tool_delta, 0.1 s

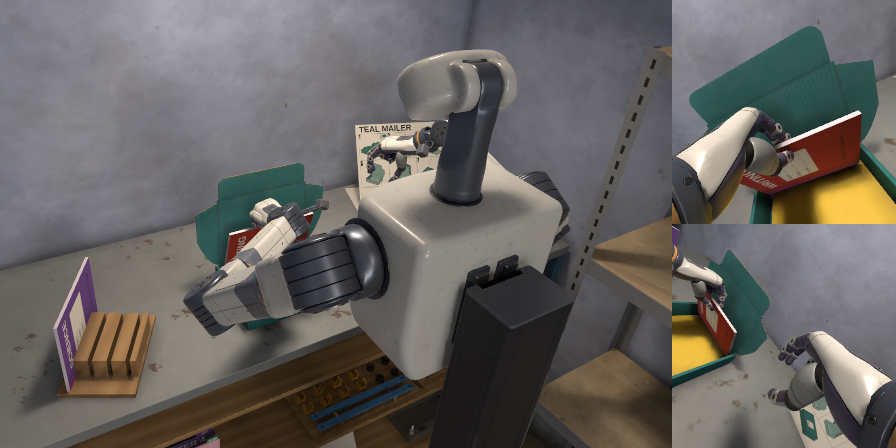R 183 768 1467, -23 96 13, -85 -27 45, 47, tips 15 16 125, 24 77 125, 7 78 126, -10 40 66, -21 39 59. L -99 899 1371, -4 89 45, 56 39 -73, 1, tips 15 -38 124, 23 -53 126, 6 -55 124, -10 -43 56, -22 -42 51. Base. Camera 1923, 4 54 84, 100 -8 0

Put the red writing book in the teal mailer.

R500500500500500500501t500500500i500500500m500500500l500500500 L498502503501500500499t507463479i495523488m499517490r500500500l501500500 B500500500
